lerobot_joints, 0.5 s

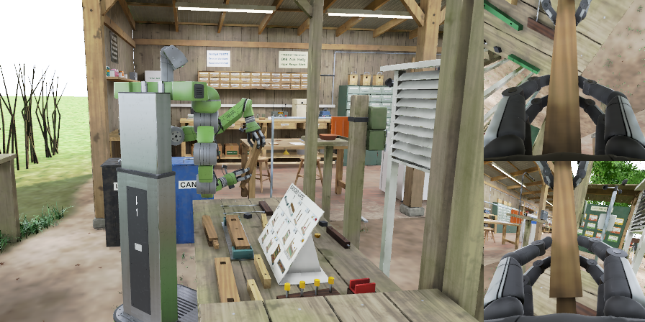R joints -37 -33 46 67 47 77 -16, 524 -128 902, 89 -38 24, -43 -87 22, 34, tips 18 -24 145, 18 26 146, -18 26 146, -18 -24 146. L joints -27 53 31 41 137 142 44, 625 -140 1045, 11 -29 -95, 41 88 -22, 32, tips 18 23 145, 18 -25 146, -18 -26 146, -18 23 145. Torso joints 643. Base. Camera -1293 -1358 1364, 81 56 -18, 57 -82 1
{"right_j1.pos": -37.3, "right_j2.pos": -33.1, "right_j3.pos": 46.1, "right_j4.pos": 66.5, "right_j5.pos": 47.2, "right_j6.pos": 76.5, "right_j7.pos": -15.6, "right_grip.pos": 27, "right_thumb_x.pos": 18.5, "right_thumb_y.pos": -24.1, "right_thumb_z.pos": 145.5, "right_index_x.pos": 18.4, "right_index_y.pos": 26.0, "right_index_z.pos": 146.3, "right_middle_x.pos": -18.4, "right_middle_y.pos": 25.7, "right_middle_z.pos": 146.2, "right_ring_x.pos": -18.4, "right_ring_y.pos": -24.4, "right_ring_z.pos": 145.8, "left_j1.pos": -27.3, "left_j2.pos": 52.7, "left_j3.pos": 30.7, "left_j4.pos": 40.9, "left_j5.pos": 137.2, "left_j6.pos": 141.8, "left_j7.pos": 44.2, "left_grip.pos": 26, "left_thumb_x.pos": 17.9, "left_thumb_y.pos": 23.0, "left_thumb_z.pos": 145.4, "left_index_x.pos": 18.4, "left_index_y.pos": -25.3, "left_index_z.pos": 145.9, "left_middle_x.pos": -18.4, "left_middle_y.pos": -25.7, "left_middle_z.pos": 145.7, "left_ring_x.pos": -18.4, "left_ring_y.pos": 22.7, "left_ring_z.pos": 145.3, "t1.pos": 643.5, "forward.pos": 0.0, "left.pos": 0.0, "turn_left.pos": 0.0}

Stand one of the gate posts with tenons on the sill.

{"right_j1.pos": -37.3, "right_j2.pos": -33.0, "right_j3.pos": 46.0, "right_j4.pos": 66.5, "right_j5.pos": 46.8, "right_j6.pos": 76.8, "right_j7.pos": -15.6, "right_grip.pos": 45, "right_thumb_x.pos": 18.5, "right_thumb_y.pos": -36.3, "right_thumb_z.pos": 146.0, "right_index_x.pos": 18.4, "right_index_y.pos": 36.6, "right_index_z.pos": 146.0, "right_middle_x.pos": -18.4, "right_middle_y.pos": 36.6, "right_middle_z.pos": 146.4, "right_ring_x.pos": -18.4, "right_ring_y.pos": -37.5, "right_ring_z.pos": 146.5, "left_j1.pos": -27.3, "left_j2.pos": 52.8, "left_j3.pos": 30.8, "left_j4.pos": 40.7, "left_j5.pos": 137.0, "left_j6.pos": 142.0, "left_j7.pos": 44.1, "left_grip.pos": 14, "left_thumb_x.pos": 18.1, "left_thumb_y.pos": -23.0, "left_thumb_z.pos": 114.5, "left_index_x.pos": 18.4, "left_index_y.pos": 35.4, "left_index_z.pos": 95.4, "left_middle_x.pos": -18.4, "left_middle_y.pos": 34.9, "left_middle_z.pos": 96.2, "left_ring_x.pos": -18.4, "left_ring_y.pos": -35.1, "left_ring_z.pos": 97.7, "t1.pos": 643.6, "forward.pos": -0.1, "left.pos": -0.1, "turn_left.pos": 0.0}
